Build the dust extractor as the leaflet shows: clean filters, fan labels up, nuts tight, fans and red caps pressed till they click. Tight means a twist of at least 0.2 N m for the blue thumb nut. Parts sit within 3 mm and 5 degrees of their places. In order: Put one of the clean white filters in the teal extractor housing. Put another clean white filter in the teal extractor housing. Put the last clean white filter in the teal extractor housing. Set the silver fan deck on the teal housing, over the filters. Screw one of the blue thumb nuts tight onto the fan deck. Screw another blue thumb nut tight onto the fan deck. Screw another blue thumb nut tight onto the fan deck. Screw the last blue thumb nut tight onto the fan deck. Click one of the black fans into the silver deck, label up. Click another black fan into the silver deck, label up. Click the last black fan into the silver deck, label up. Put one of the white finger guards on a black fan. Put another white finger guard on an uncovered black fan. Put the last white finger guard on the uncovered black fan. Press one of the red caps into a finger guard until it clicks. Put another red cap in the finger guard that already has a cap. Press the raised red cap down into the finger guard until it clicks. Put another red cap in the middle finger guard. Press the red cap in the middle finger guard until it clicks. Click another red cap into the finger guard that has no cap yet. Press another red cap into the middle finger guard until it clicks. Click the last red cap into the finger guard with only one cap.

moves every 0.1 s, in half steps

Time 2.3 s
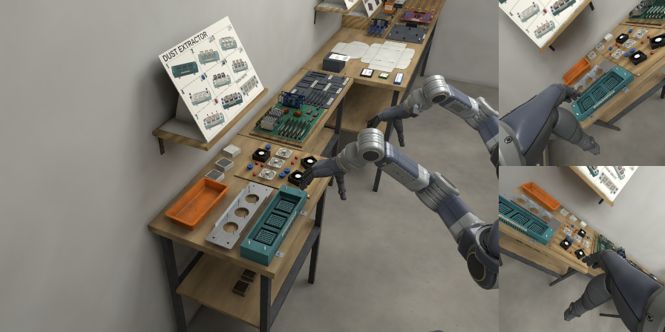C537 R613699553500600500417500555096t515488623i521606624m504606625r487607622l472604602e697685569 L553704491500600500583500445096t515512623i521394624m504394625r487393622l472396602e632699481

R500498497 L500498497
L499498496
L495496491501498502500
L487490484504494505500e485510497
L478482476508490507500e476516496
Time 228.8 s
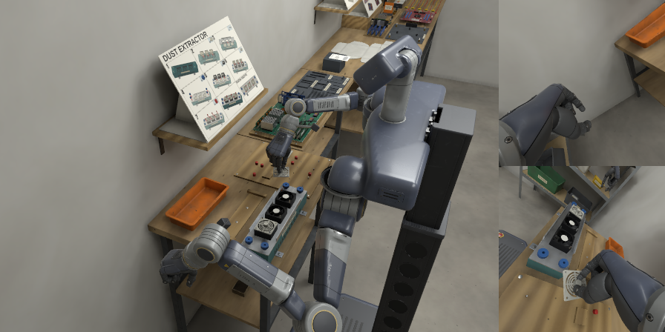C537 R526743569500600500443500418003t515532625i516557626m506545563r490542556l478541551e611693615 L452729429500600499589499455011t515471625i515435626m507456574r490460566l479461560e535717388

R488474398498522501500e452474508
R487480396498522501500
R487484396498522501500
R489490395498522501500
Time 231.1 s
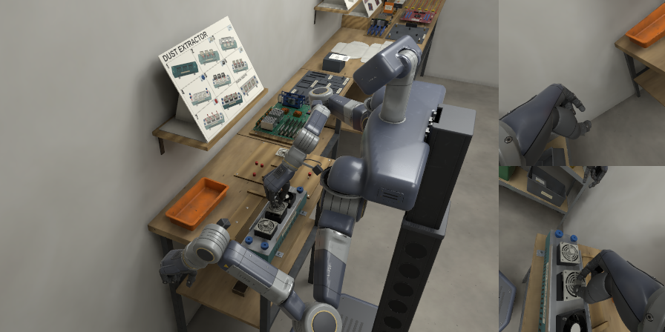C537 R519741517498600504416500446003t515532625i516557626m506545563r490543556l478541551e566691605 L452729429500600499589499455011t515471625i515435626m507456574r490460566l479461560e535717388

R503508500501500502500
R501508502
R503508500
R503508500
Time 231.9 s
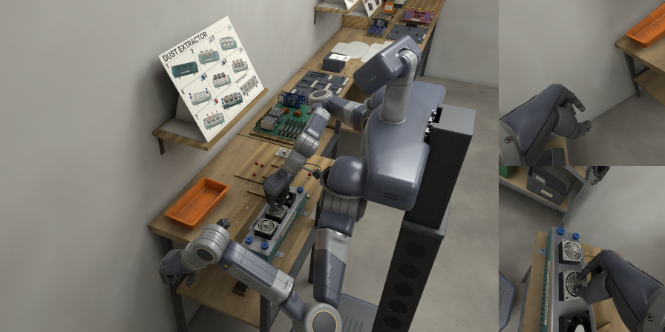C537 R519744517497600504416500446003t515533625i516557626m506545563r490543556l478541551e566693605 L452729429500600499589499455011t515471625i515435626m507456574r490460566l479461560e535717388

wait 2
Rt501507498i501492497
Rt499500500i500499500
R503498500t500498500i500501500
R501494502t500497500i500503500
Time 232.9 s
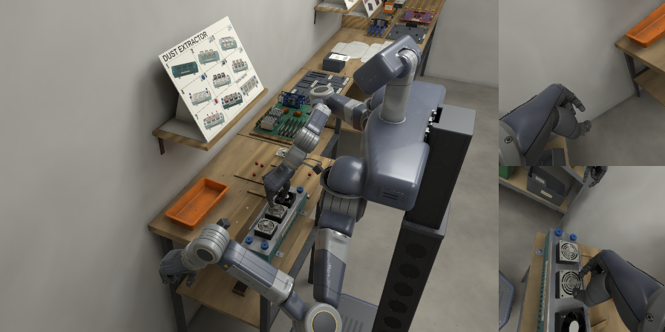C537 R519740520497600505416500446017t515524625i516568626m506544564r490541558l478540552e568689607 L452729428500600499589499455011t515471625i515435626m507456574r490460566l479461560e535717388

R514496587497500500500t500497500m500499508r500499504
R518500600i500501500r500500503l501499504e617472541
R516500604499498498500m500500506r500500502l501499504e616466531
R516502604r500500502l501499504
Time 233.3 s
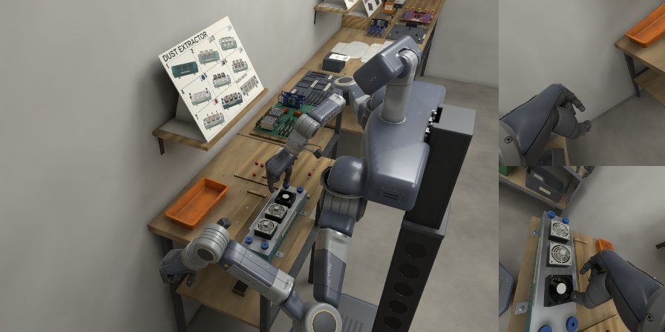C537 R522740538498600504416500446023t515520625i515574626m506543572r490540562l478539557e593684616 L452729429500600499589499454011t515471625i515435626m507456574r490460566l479461560e535717388

R514502602r500500502
R516504601499500498500r500500502
R517504603r500500502
R516506604499498498500r500500502e569502490
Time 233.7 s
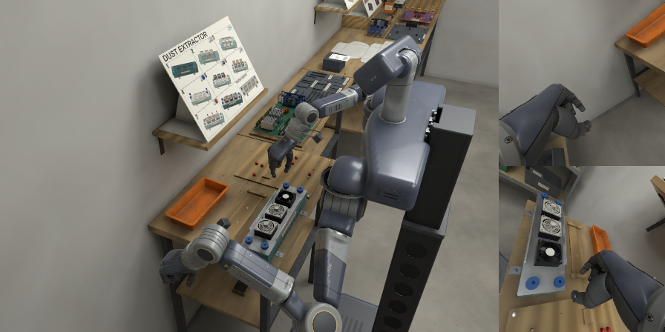C537 R525740563499600502416500446023t515521625i515574626m506544574r490540565l479539560e615683616 L452729429500600499589499455011t515471625i515435626m507456574r490460566l479461560e535717388

R514508602
R514508602
R516510601
R516514601499498498500e524518491
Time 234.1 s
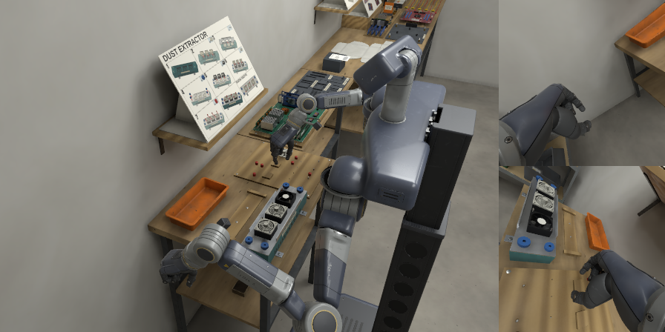C537 R528742586499600501416500445023t515521625i515574626m506544574r490540566l479539560e626687613 L452729429500600499589499455011t515471625i515435626m507456574r490460566l479461560e535717388

R516516601e511514494
R516518601e502516496
R515522599e492518499
R515524597500498500500e486516501
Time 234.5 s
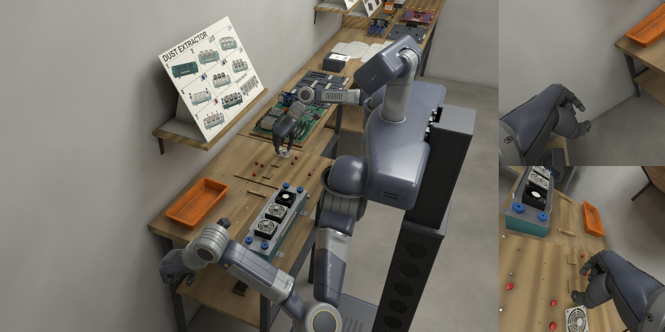C537 R531747609500600500417500445023t515521625i515574626m506544574r490540566l479539560e627691612 L452729429500600499589499455011t515471625i515435626m507456574r490460566l479461560e535717388

R514526589499498498500e480514504
R512526578e475514505
R509526555e480512504
R505522535
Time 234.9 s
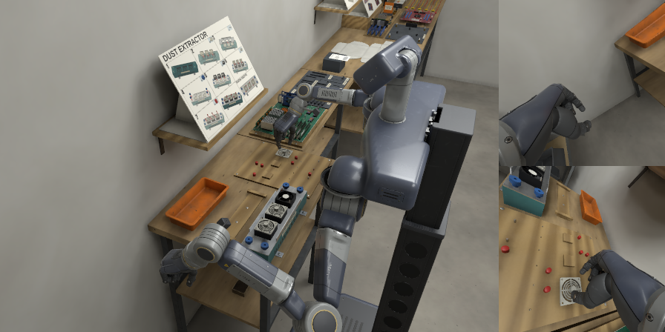C537 R534752625500600499417500444023t515521625i515574626m506544574r490540566l479539560e623694612 L452729429500600499589499455011t515471625i515435626m507456574r490460566l479461560e535717388

R504512515
R503502503
hold
hold
hold
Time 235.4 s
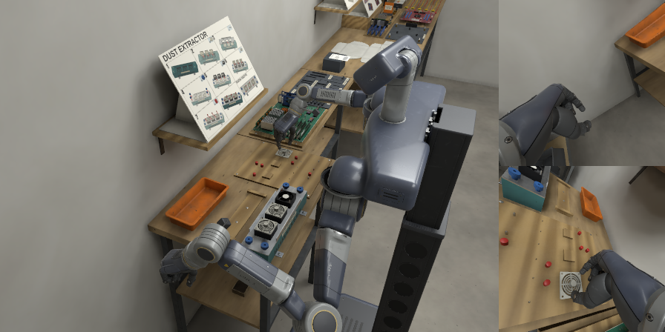C537 R534754628500600500417500444023t515521625i515574626m506544574r490540566l479539560e622695612 L452729429500600499589499455011t515471625i515435626m507456574r490460566l479461560e535717388

hold
R500498497
hold
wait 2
R502504499t500506500i500495500
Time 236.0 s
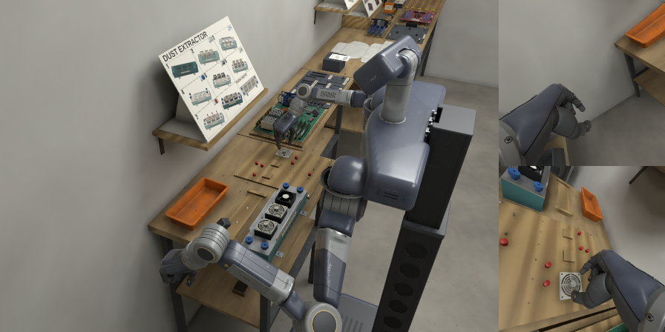C537 R534754627500600500417500444023t515521625i515574626m506544574r490540566l479539560e622694612 L452729429500600499589499455011t515471625i515435626m507456574r490460566l479461560e535717388

R499508498
R499514498t500506500i500494500
R502518499t500506500i500494500
R502520499t500505500i500494500
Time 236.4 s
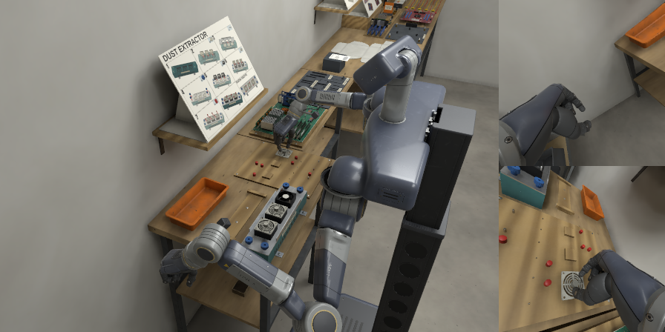C537 R534758627500600500417500444011t515529625i516566626m506544574r490540566l479539560e622696612 L452729429500600499589499455011t515471625i515435626m507456574r490460566l479461560e535717388

R502518499t500505500i500494500
R502514499t500505500i500494500
R503508500t500506500i500494500
R502504499t500506500i501494500
